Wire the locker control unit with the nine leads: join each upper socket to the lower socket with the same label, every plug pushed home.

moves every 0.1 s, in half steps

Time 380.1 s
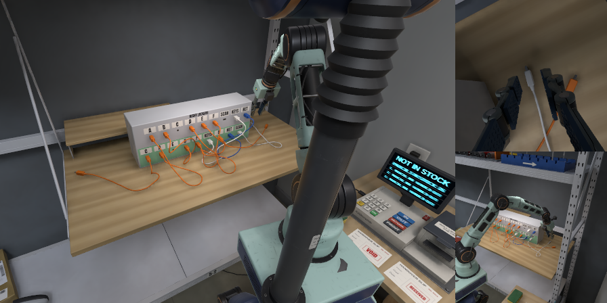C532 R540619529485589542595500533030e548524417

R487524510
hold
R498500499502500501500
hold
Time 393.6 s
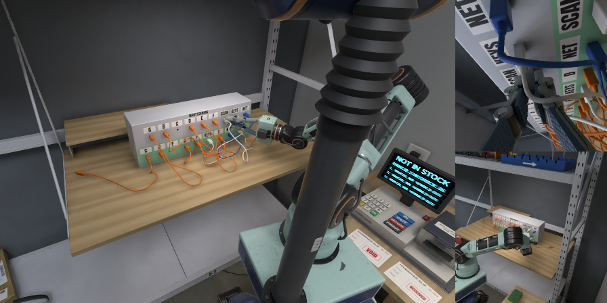C532 R509609481408499539499600501010e614547412

hold
R493506508
R499506497
R498500499
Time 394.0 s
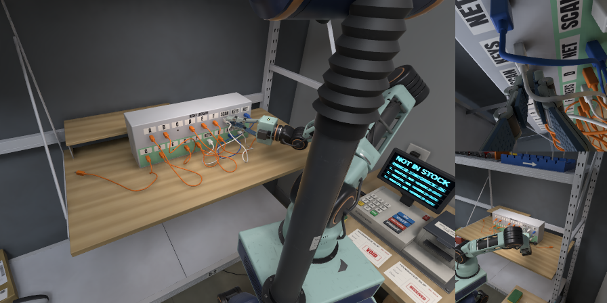C532 R509610481408499540499600501010e615546411

hold
hold
R493500506
R488498513
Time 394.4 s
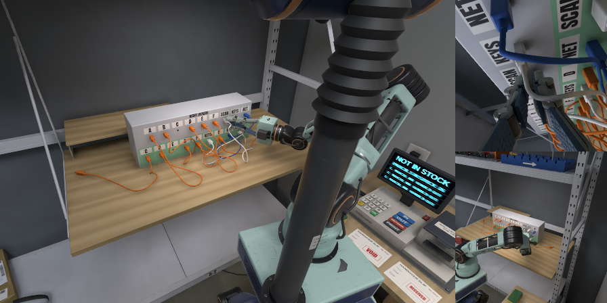C532 R509610481408499540500600501010e614546411

R485502520
R481504525
R481502527
R481502527
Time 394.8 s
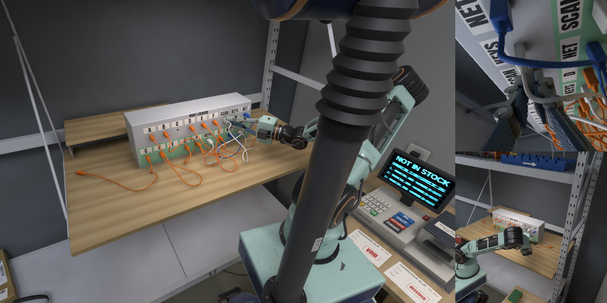C532 R509610481408499539499600501010e614547412

R481504525
hold
hold
R492506510
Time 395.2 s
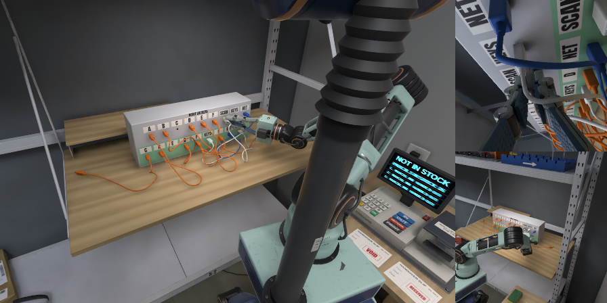C532 R509609482408498539499600502010e614547412

R499506497
R496504499
R496500500
hold
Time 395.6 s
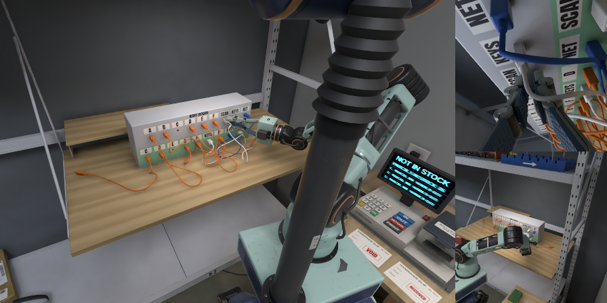C532 R509610481409499540500600501010e614546411

hold
R500502494
R506502485
R512502477
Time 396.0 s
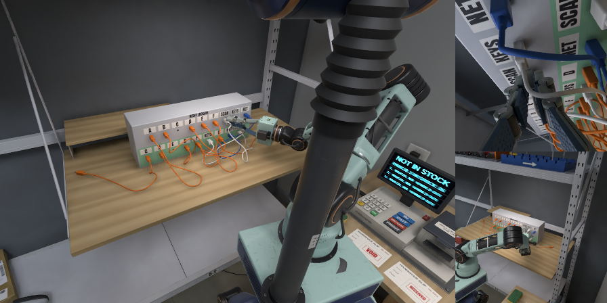C532 R509610480409499542499600501010e615545410

R515502474
R510502480
R504500495
hold
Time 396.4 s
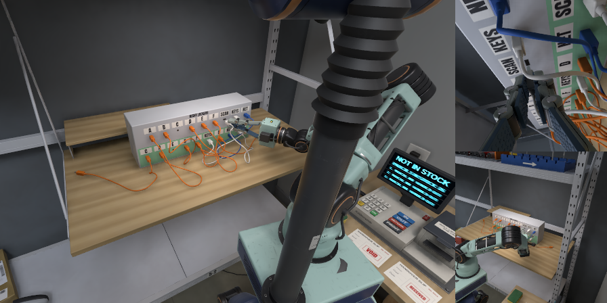C532 R511610477409500541500600501010e616544408

hold
R500500506
R500500511
R497500514
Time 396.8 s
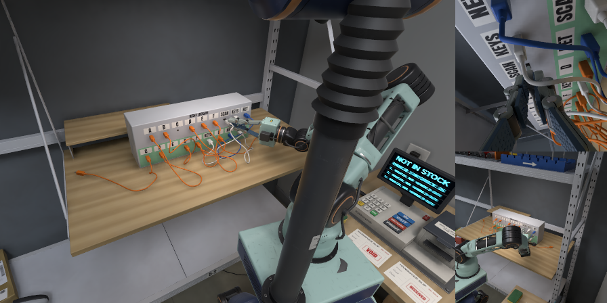C532 R511610478409499540500600501010e616544409

R493498512
R490500513500502500500
R493500512
R488500519
